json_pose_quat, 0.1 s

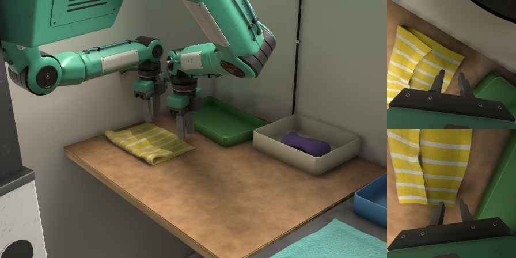R 549 71 48, -1 0 -100, 100 7 -1, 34. L 595 235 47, 1 -1 -100, 100 8 0, 34. Base. Camera -484 -729 639, 73 55 -41, 59 -81 -2
{"right": {"position": [0.549, 0.071, 0.048], "rotation": [0.003, -0.681, -0.733, 0.004], "gripper": 0.034}, "left": {"position": [0.595, 0.235, 0.047], "rotation": [0.006, 0.678, 0.735, -0.003], "gripper": 0.034}, "base": [0.000, 0.000, 0.000]}

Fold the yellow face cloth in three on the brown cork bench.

{"right": {"position": [0.548, 0.070, 0.045], "rotation": [0.002, -0.681, -0.732, 0.004]}, "left": {"position": [0.596, 0.234, 0.045]}}
